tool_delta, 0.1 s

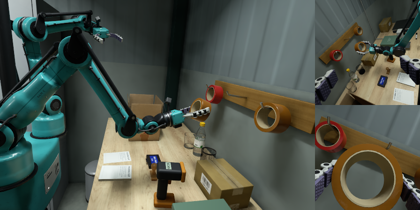R 223 203 773, 91 -27 31, 26 -19 -95, 103. L -268 -85 1058, 70 36 -62, -70 19 -69, 116. Camera 559, 2 25 97, 100 -8 0

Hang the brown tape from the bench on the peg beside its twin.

R535542527491518500490 L500500500500500500500
